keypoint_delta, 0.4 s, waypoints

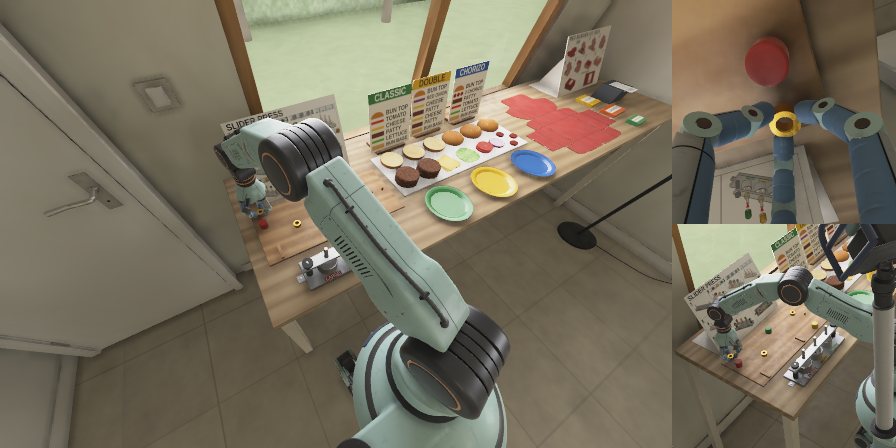R -274 634 504, 1 100 0, -92 1 39, 20, tips 0 -17 146, 16 9 146, -16 9 146. Base. Head -30 55. Camera 670, 0 82 58, 100 0 0

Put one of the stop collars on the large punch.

R538449469486500508512500493t500508496i489494495m509495496 B500500500
